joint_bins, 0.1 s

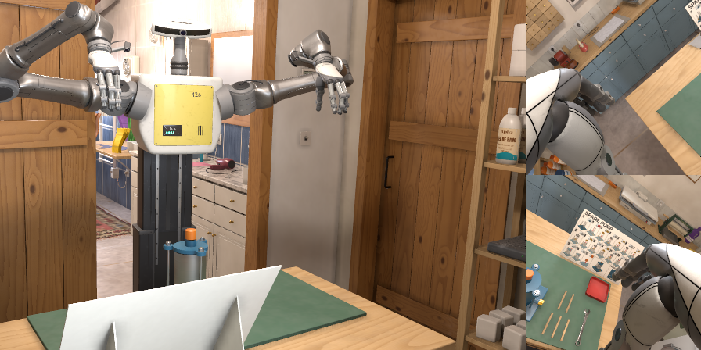R joints 51 86 -9 120 -94 97 -135, 471 -326 551, 0 0 -100, 100 0 0, 104, tips 9 -10 133, 25 112 135, 7 113 135, -11 113 131. L joints 69 97 -40 136 86 -79 62, 522 336 554, 0 0 -100, -100 0 0, 104, tips 9 10 133, 25 -112 135, 7 -113 135, -11 -113 131. Torso joints 933. Base. Camera 2040 -623 626, -89 43 -16, 43 90 4

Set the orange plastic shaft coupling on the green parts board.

127 129 129 128 129 128 128 255 128 128 128 128 128 128 128 128 128 128 128 128 128 128 128 129 128 128 128 255 128 128 128 128 128 128 128 128 128 128 128 128 128 138 112 135
